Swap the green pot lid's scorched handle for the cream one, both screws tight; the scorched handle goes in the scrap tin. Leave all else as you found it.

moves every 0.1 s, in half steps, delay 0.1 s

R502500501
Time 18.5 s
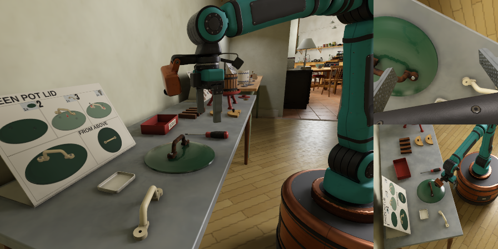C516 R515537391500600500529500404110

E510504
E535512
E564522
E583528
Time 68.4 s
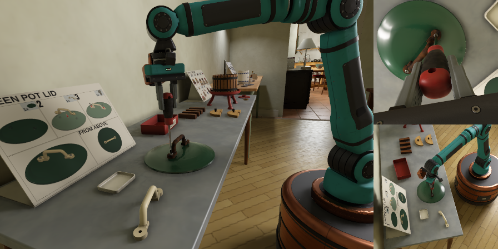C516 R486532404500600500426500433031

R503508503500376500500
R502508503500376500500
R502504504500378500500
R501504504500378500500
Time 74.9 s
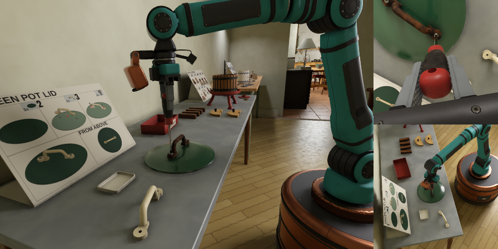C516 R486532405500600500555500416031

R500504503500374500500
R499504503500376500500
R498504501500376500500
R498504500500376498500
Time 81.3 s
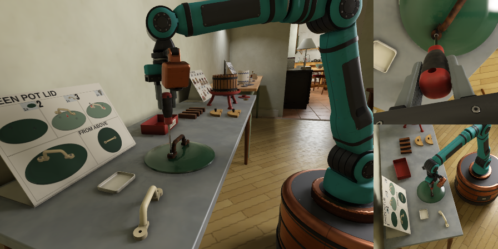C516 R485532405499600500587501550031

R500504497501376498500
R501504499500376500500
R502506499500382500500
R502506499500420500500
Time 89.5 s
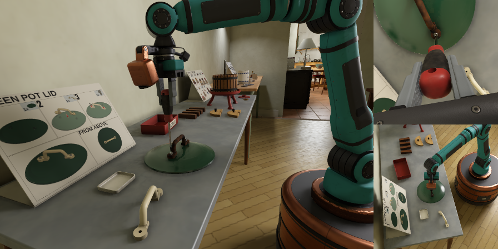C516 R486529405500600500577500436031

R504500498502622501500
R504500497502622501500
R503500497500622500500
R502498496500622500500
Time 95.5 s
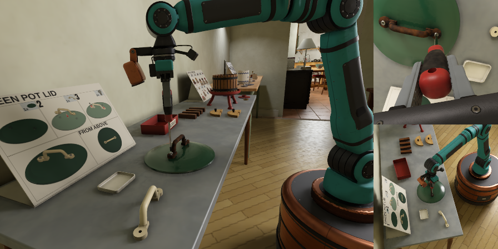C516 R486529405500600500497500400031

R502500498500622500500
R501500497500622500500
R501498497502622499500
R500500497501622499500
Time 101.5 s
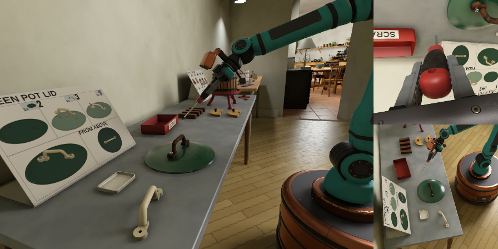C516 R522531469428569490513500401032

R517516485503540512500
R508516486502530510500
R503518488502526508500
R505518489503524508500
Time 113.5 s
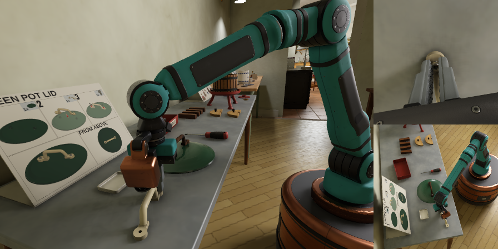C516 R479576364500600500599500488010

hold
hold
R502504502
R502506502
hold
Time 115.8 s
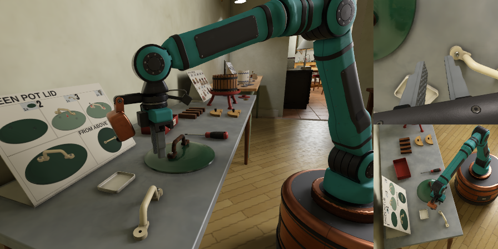C516 R481557377500600499539499408025

R510500547502614501500
R509500547502612500500
R507500548500612500500
R508500547500612500500
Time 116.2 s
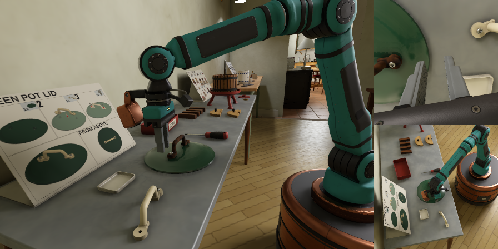C516 R482557386500600500466500406025

R509500547500614500500
R510500547500614500500
R509502546501612499500
R510500549501612498500
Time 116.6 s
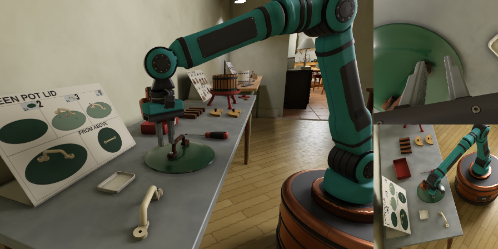C516 R484557395500600499411500455025

R509500547500612500500
R510500545502608500500
R508508534502580500500
R503516520502546500500
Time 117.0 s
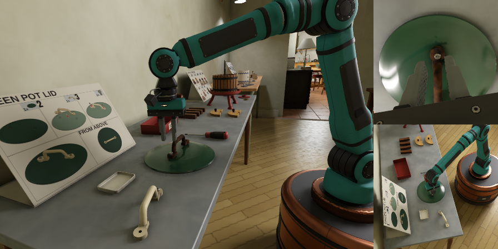C516 R485558404500600500404500530025

R502514508500518500500
hold
hold
R502500499
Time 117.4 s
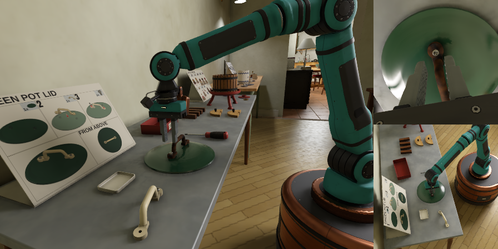C516 R485559405500600500407500537025

hold
R502512499
R503532501
R503548501
R503550501
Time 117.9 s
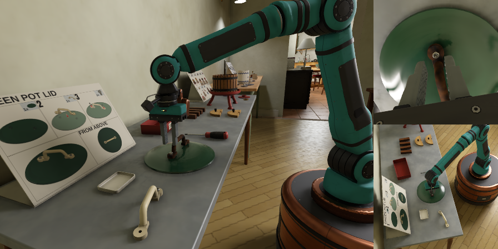C516 R485563405500600500407500537025

R502540499
R502528499
R502516499
hold
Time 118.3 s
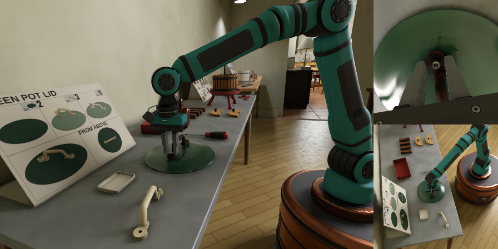C516 R485570405500600500407500537025

hold
hold
R500500500500500500475
hold
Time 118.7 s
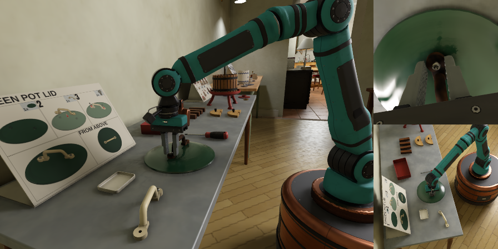C516 R485570405500600500407500537023

hold
R503500501
hold
hold
R502500499
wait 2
R502488499
R503478501
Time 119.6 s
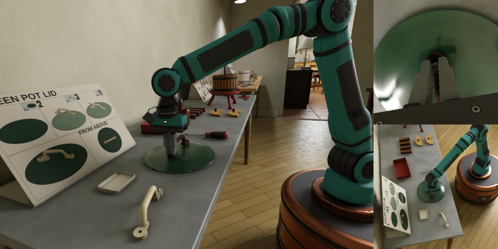C516 R485570405500600500407500537010

R503480501
hold
hold
hold
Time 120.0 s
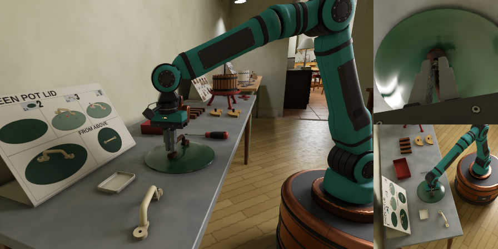C516 R485567405500600500407500537010

R500486500
R500470496
R498444479500498500500
R495432455500496500500
R490448420500492500500
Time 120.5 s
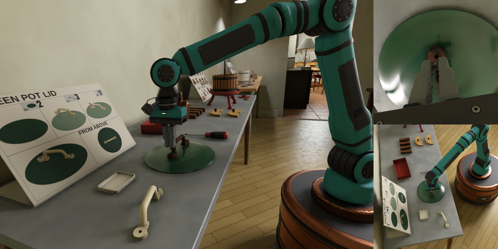C516 R485562404500600500407500537010

R487476394500490500500
R485498378500488500500
R484502374500486500500
R484502375498486501500
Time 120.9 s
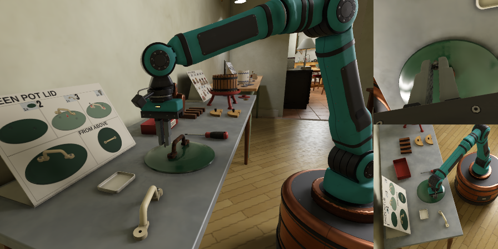C516 R483555386500600501405500531010

R483500376498486501500
R484500376498488501500
R483502374498488500500
R483502375498488500500
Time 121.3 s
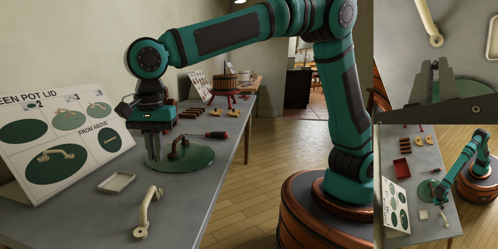C516 R479555362500600501403500522010

R482506377498486500500
R485522389498488500500
R488540405498490500500
R494548442
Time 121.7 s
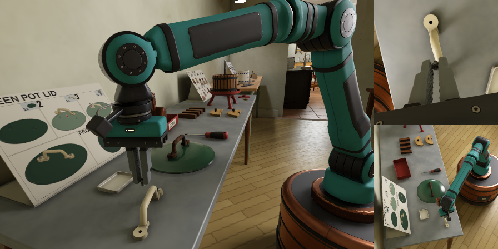C516 R476557339500600500401500514010

R497542476
R500524498
hold
R502502502
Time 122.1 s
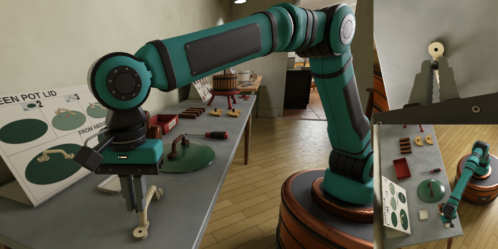C516 R475564331500600500401500512010

hold
hold
R502508502
R500520502
R500536502
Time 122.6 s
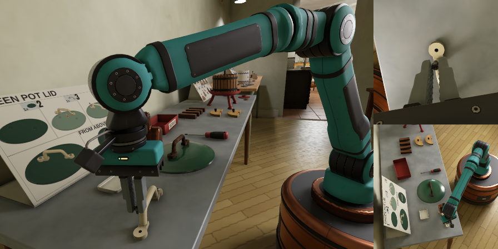C516 R475565331500600500401500512010

R500548502
R502544502
R502534502
R502520502
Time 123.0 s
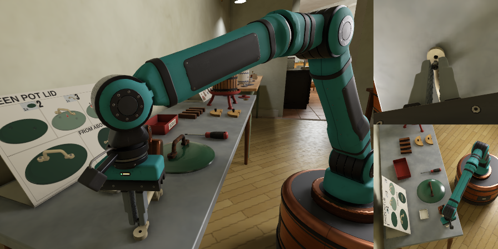C516 R475573331500600500401500512010

R500514502
R500510502
hold
R502502500
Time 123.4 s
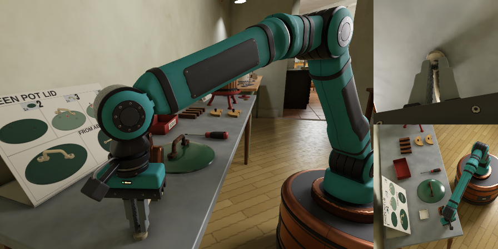C516 R475576332500600500401500512010

hold
hold
hold
R502504502
R502506502
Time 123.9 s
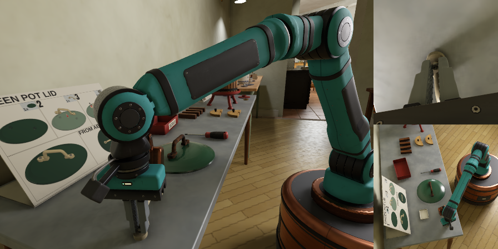C516 R475576331500600500401500512010

hold
R500502502500500500512
hold
hold
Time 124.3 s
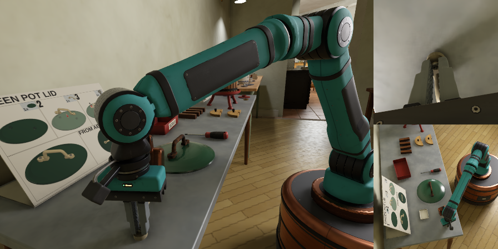C516 R475577332500600500401500512013

hold
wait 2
R502484500
R502462500
R502422502
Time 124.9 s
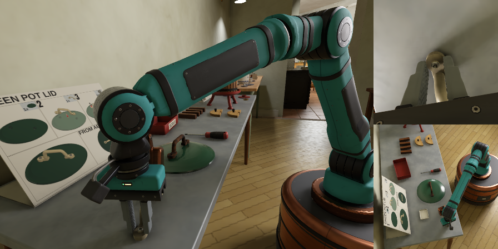C516 R475576331500600500401500512022

R503398510500500500522
R509406543500502500500
R516440581500506500500
R522472614500510500500
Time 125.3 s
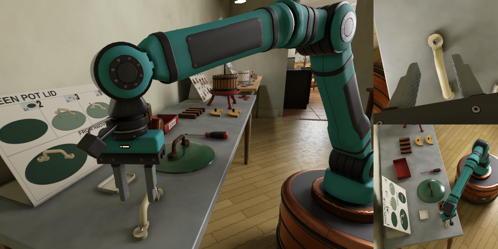C516 R476559336500600500401500513044

R523490626500512500500
R526498630500512500500
R525500630500510500500
R526500631502510500500
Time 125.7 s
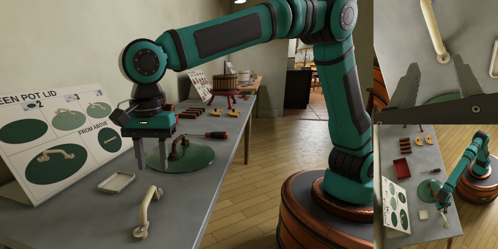C516 R480557359500600499402500520044

R526500631502510500500
R526500632502512500500
R527500631502512500500
R527500630502512499500
